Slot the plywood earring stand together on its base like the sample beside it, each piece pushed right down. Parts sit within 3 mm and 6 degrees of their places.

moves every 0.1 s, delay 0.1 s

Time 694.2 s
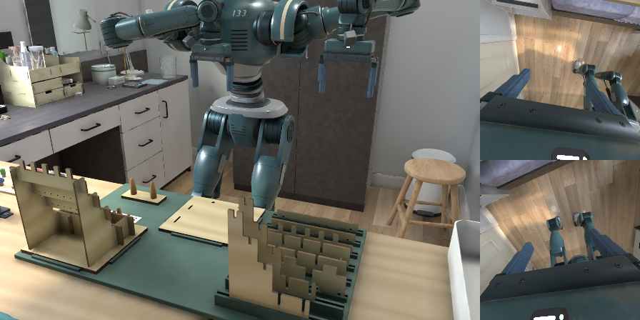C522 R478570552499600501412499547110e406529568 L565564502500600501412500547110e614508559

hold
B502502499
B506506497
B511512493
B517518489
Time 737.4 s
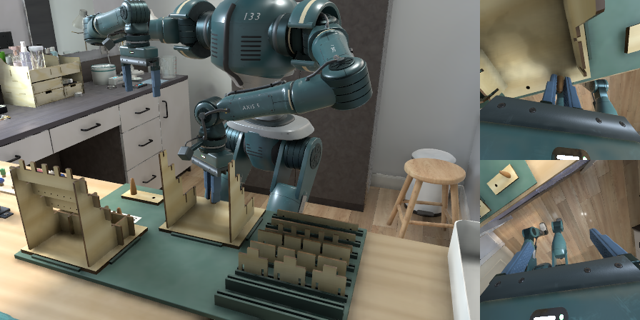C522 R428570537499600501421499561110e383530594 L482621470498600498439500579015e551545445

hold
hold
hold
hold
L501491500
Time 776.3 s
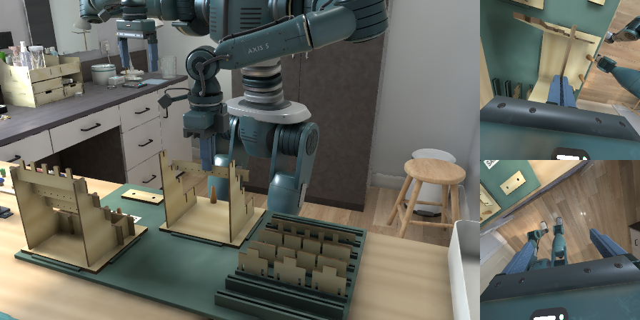C522 R428553537499600501421499561110e383512594 L481592447500600500538500592003e553514443

L501508500
hold
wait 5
L500501500
L500502500
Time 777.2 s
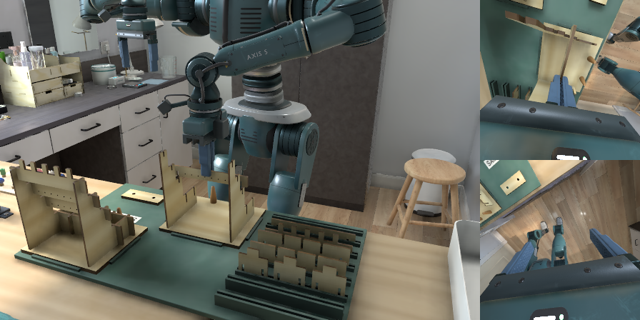C522 R428553537499600501421499561110e383512594 L482594447500600500538500592003e553515444

L500502500500500501500
L500502500
L500504500
L500507500
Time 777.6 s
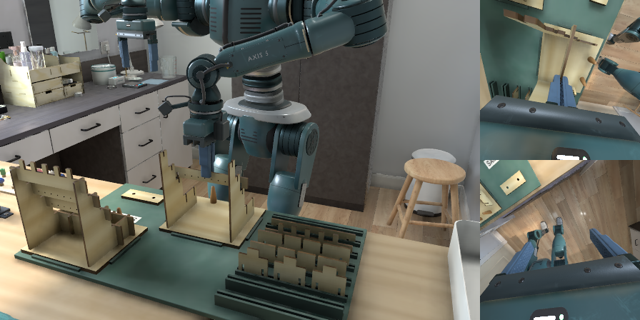C522 R428553537499600501421499561110e383512594 L482595447499600500538500592003e554516444

L500508500
L500508500
L500509500
L500509499
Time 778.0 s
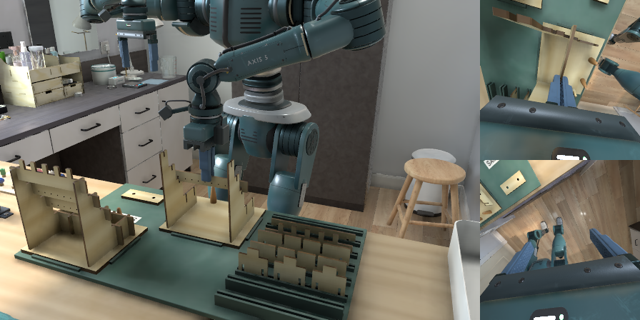C522 R428553537499600501421499561110e383512594 L481597447499600500538500592003e553517444

L501511499
L501511499
hold
L501505499
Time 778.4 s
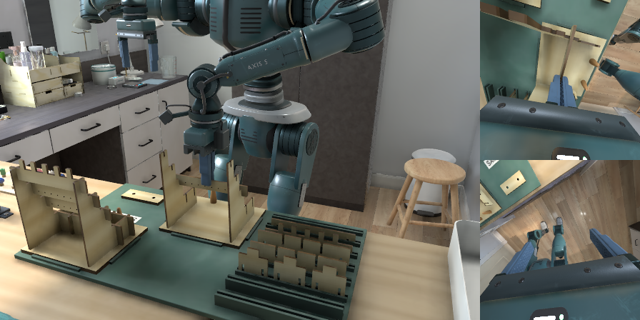C522 R428553537499600501421499561110e383512594 L481600447499600500538500592004e553518444

hold
hold
L501505499
L502507499
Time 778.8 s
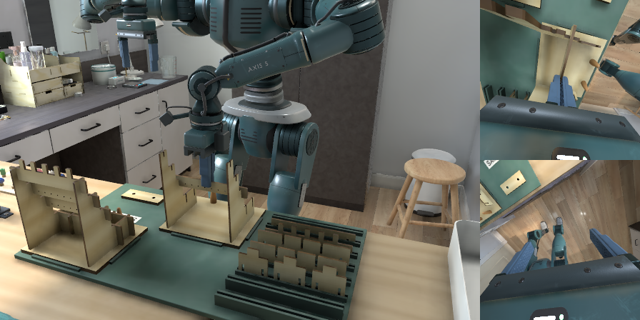C522 R428553537499600501421499561110e383512594 L481600447498600500538500592003e553518444

L502508499e497500500
L501509500
hold
hold
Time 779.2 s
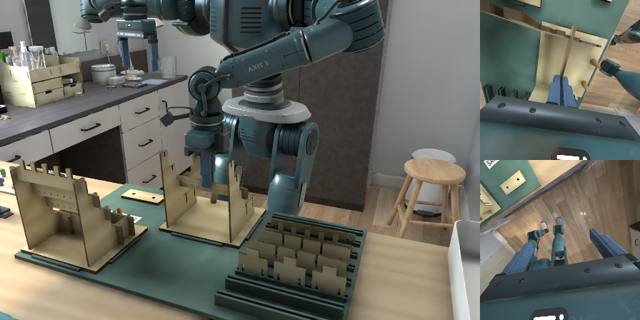C522 R428553537499600501421499561110e383512594 L482600447498600500538501592003e553518444

L502511500
L502513500
L502515500500500498500
L502516500
hold
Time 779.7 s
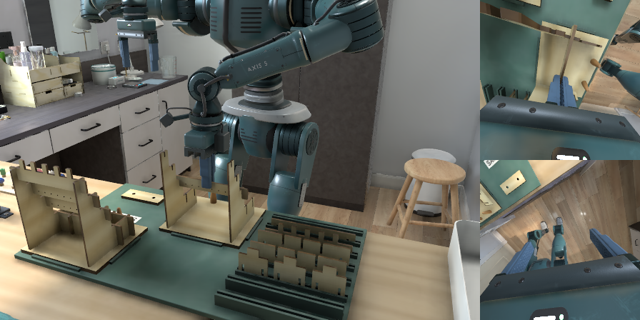C522 R428553537499600501421499561110e383512594 L482601447499600499538501592004e552518444

L502514500500500499500
hold
hold
L501504500
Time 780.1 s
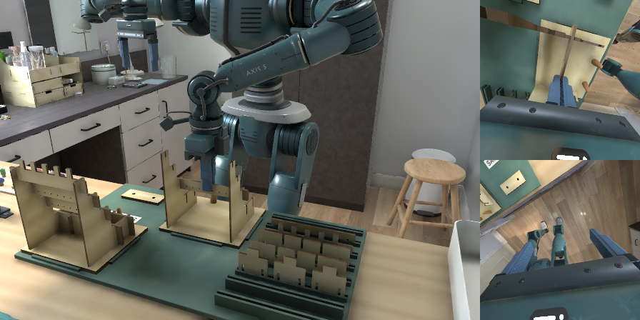C522 R428552537499600501421499561110e383512594 L482603447500600499538501592003e552519444

L501501500500500500514
hold
L501500500
hold
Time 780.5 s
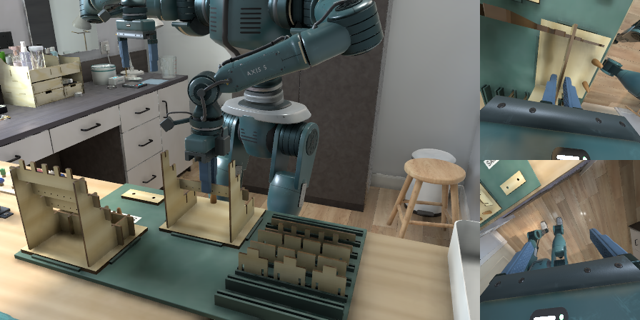C522 R428553537499600501421499561110e383512594 L482603447500600499538501592017e552519444

hold
hold
L500492500
L501483500
L505476501
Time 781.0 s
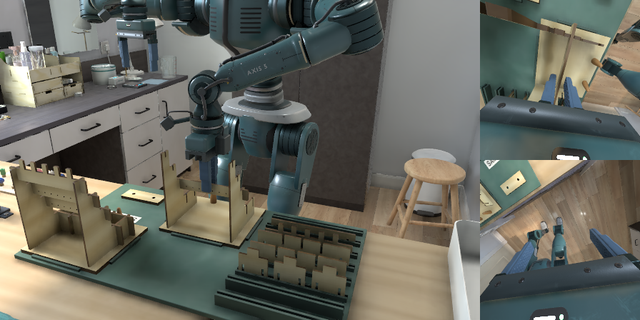C522 R428552537499600501421499561110e383512594 L482600447500600499538501592017e553517444

L511475501
L522483502501500499500
L533492502e532492503
L542499499501500500500e540494507
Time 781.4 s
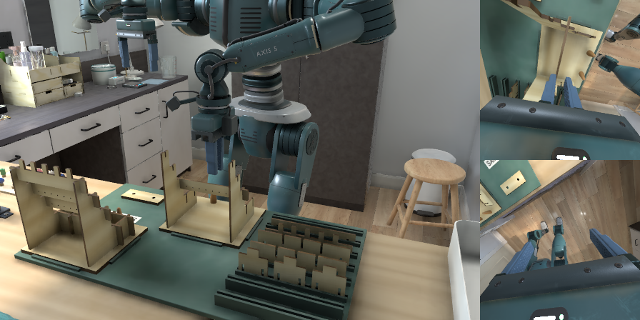C522 R428553537499600501421499561110e383512594 L490592448500600500538500592017e563513444

L546502494
L542507483501500500500
L534511471
L526514461
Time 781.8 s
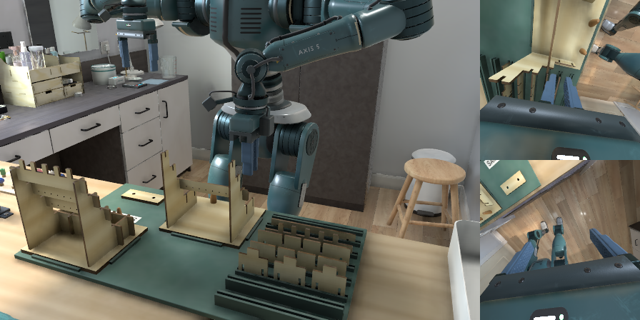C522 R428552537499600501421499561110e383512594 L508593442500600501538499592017e580513449

L521515456
L519515455
L518515455500500500500e495504498
L517515456e492504497
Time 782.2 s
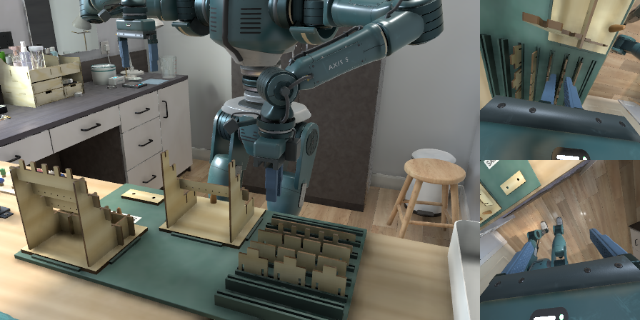C522 R428553537499600501421499561110e383512594 L518600423500600501538499592017e581515450

L516514460e490505496
L513514469
L509513479
L504514489
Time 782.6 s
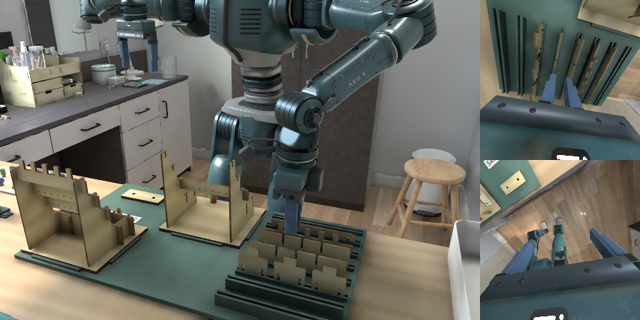C522 R428553537499600501421499561110e383513594 L524606407500600501538499592017e577518448

L501514497
L499509500
hold
hold
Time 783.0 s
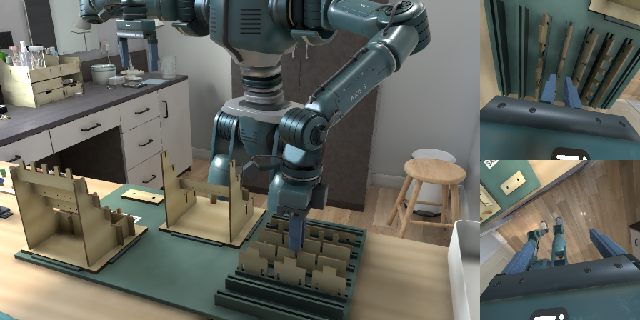C522 R428553537499600501421499561110e383513594 L524611406500600501538499592017e576520448

hold
hold
L500507499499500500500
L500515498
L500517499
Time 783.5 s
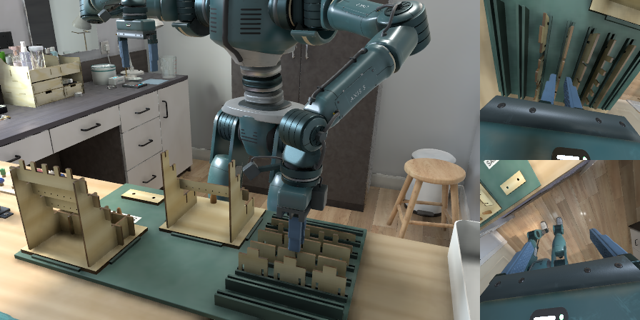C522 R428553537499600501421499561110e383513594 L524613405500600500538500592017e575521448

L499514500
L499508500
hold
hold
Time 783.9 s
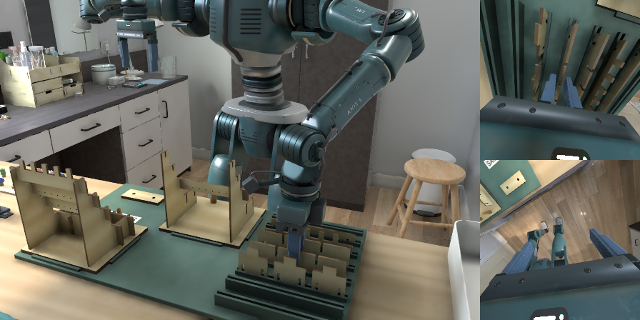C522 R428553537499600501421499561110e383513594 L524618405500600500538500592017e573523447

L500500500499500500483
hold
L501500500500500500500
hold
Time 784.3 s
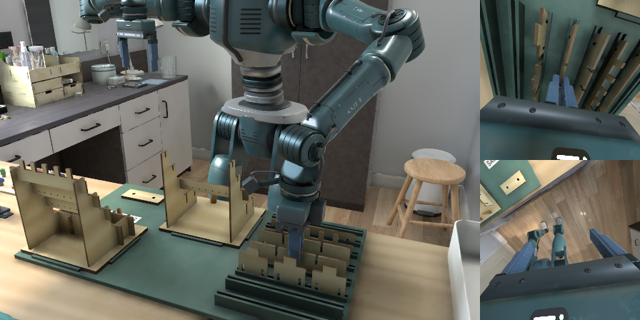C522 R428553537499600501421499561110e383513594 L524618405500600499538500592004e573523447

hold
hold
L500492500
L500483500
L500473502
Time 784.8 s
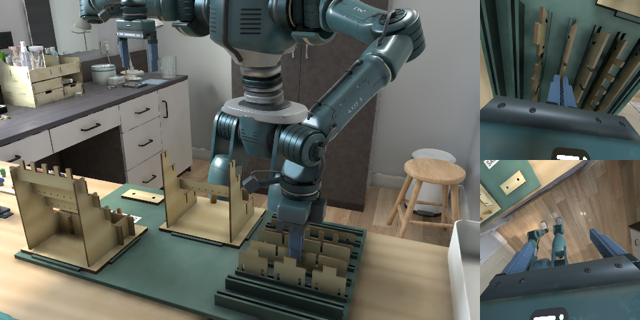C522 R428553537499600501421499561110e383513594 L524615405500600500538500592004e575522448

L500469506e511484502
L503474514
L505483523
L508492535
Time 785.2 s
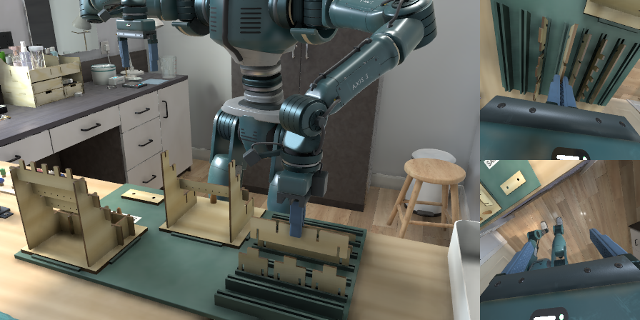C522 R428553537499600501421499561110e383512594 L525604410500600499538501592004e582516450

L509496544
L509499549
L507499550
L500497549
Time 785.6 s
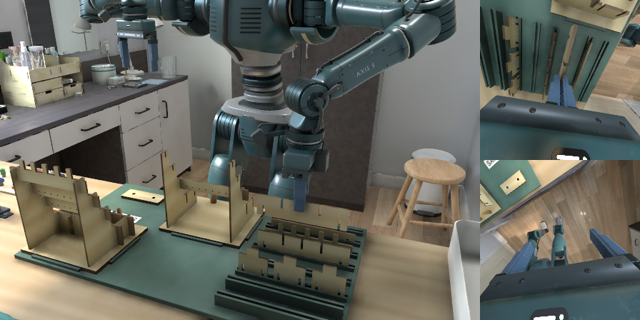C522 R428553537499600501421499561110e383512594 L529602429500600499538501592004e594515456

L490495546
L476494537e487497491
L464493527
L456491516
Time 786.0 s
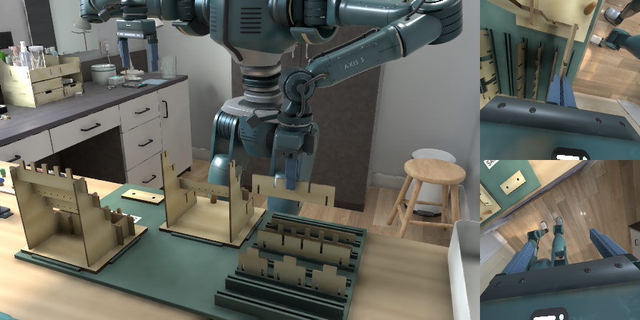C522 R428552537499600501421499561110e383512594 L522600447500600499538501592004e589515453

L452491509501500500500
L450490505
L450491503
L454493502
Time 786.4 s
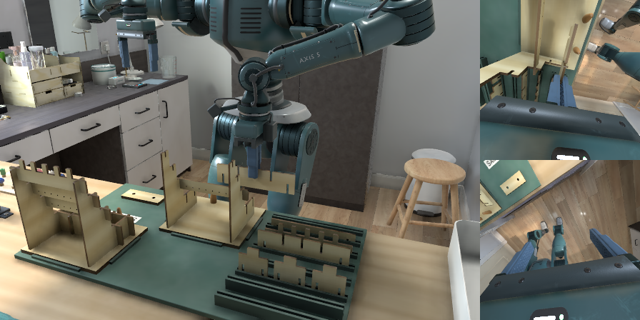C522 R428553537499600501421499561110e383512594 L501595451500600500538500592004e569515446

L461498502e463498493
L472508502
L483517501
L492519500
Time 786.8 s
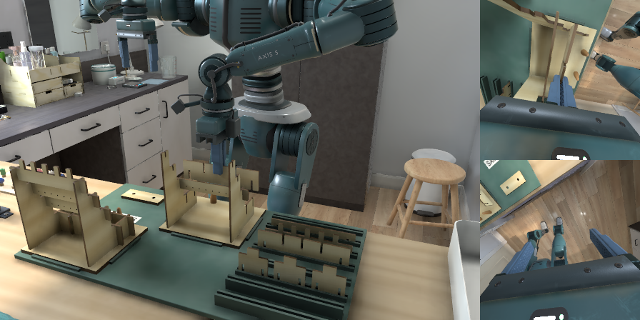C522 R428553537499600501421499561110e383512594 L485598453500600500538500592004e555517444

L498516499
L500509500
hold
L500500500
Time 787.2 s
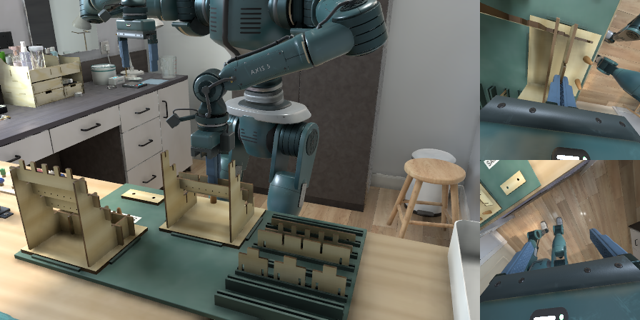C522 R428553537499600501421499561110e383512594 L484603452500600500538500592004e554519444

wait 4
L501501500
L501502500
L501503500
L501503500
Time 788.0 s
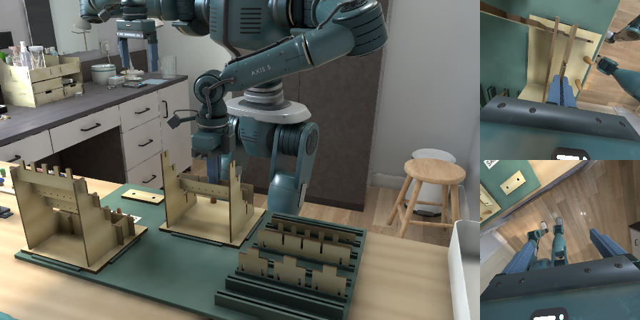C522 R428553537499600501421499561110e383512594 L485603452500600500538500592004e554519444

L500505500
L500507500
L500505500
hold
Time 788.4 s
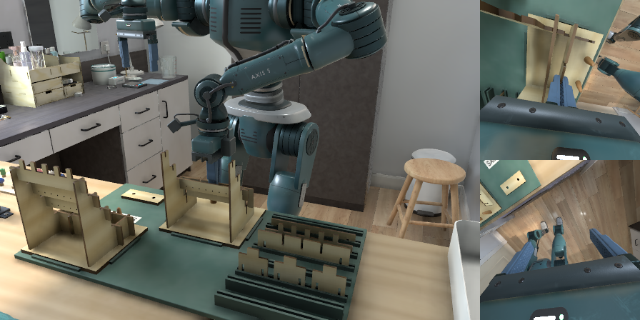C522 R428553537499600501421499561110e383512594 L485605452500600500538500592004e554520444

hold
L500506500
L500510501
L500512501
L500512500
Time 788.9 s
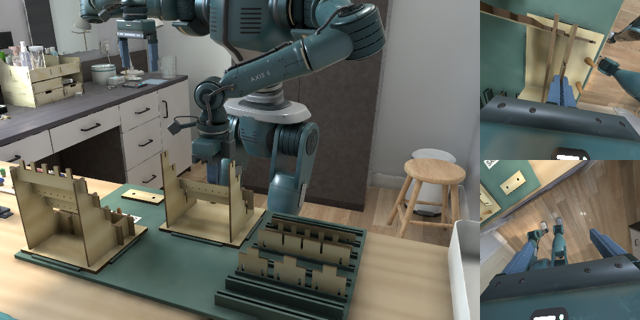C522 R428553537499600501421499561110e383512594 L485607453500600500538500592004e553522444

L500512500
L500512500
L500512500
L500511500
